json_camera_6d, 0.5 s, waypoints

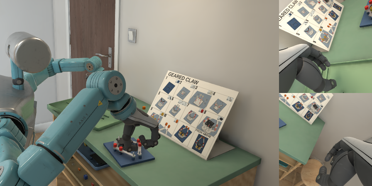R 4 154 734, -4 95 30, 90 -10 43, 8, tips 18 30 107, 18 63 108, 6 43 74. L -136 54 1416, -4 96 29, -99 -7 9, 35, tips 15 -21 124, 24 -71 125, 6 -72 126. Base. Camera 574, 5 -95 -30
{"right": {"position": [0.004, 0.154, 0.734], "rotation": [-0.441, -0.288, 0.850, 0.897, -0.097, 0.432], "gripper": 0.008, "thumb": [0.018, 0.030, 0.107], "index": [0.018, 0.063, 0.108], "middle": [0.006, 0.043, 0.074]}, "left": {"position": [-0.136, 0.054, 1.416], "rotation": [-0.104, 0.288, -0.952, -0.994, -0.069, 0.088], "gripper": 0.035, "thumb": [0.015, -0.021, 0.124], "index": [0.024, -0.071, 0.125], "middle": [0.006, -0.072, 0.126]}, "base": [0.000, 0.000, 0.000]}

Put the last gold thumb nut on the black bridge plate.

{"right": {"position": [0.004, 0.154, 0.734], "rotation": [-0.441, -0.288, 0.850, 0.897, -0.097, 0.432], "gripper": 0.008, "thumb": [0.018, 0.030, 0.107], "index": [0.018, 0.063, 0.108], "middle": [0.006, 0.043, 0.074]}, "left": {"position": [-0.170, 0.021, 1.517], "rotation": [0.450, 0.286, -0.846, -0.892, 0.099, -0.441], "gripper": 0.035, "thumb": [0.015, -0.021, 0.124], "index": [0.024, -0.072, 0.125], "middle": [0.006, -0.072, 0.126]}, "base": [0.000, 0.000, 0.000]}
